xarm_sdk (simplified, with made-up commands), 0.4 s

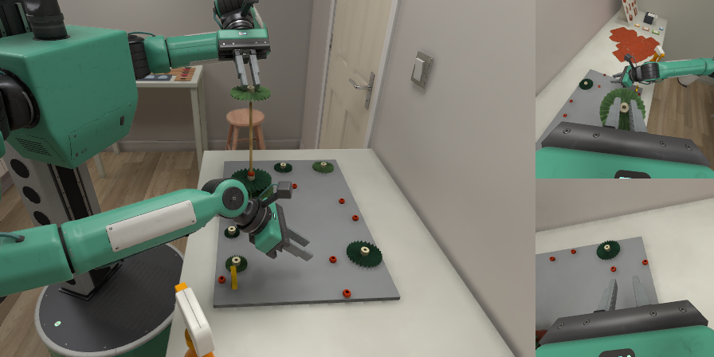R 751 -162 95, 69 31 -65, 41 -91 -1, 28. L 569 8 366, 43 -63 -65, -82 -57 0, 16. Base. Camera 829 -668 591, -25 80 -55, 95 32 2
right.set_servo_cartesian([751.5, -162.2, 94.9, -179.5, -49.5, 23.7])
right.set_gripper_position(217)
left.set_servo_cartesian([568.9, 7.7, 366.5, 179.9, -49.7, -55.3])
left.set_gripper_position(124)
base.move(0.0, 0.0, 0.0)

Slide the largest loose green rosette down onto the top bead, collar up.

right.set_servo_cartesian([805.1, -191.1, 67.8, -179.7, -49.7, 15.5])
left.set_servo_cartesian([571.1, 1.5, 364.2, 180.3, -50.1, -55.5])
left.set_gripper_position(120)
base.move(0.1, -0.2, 0.0)
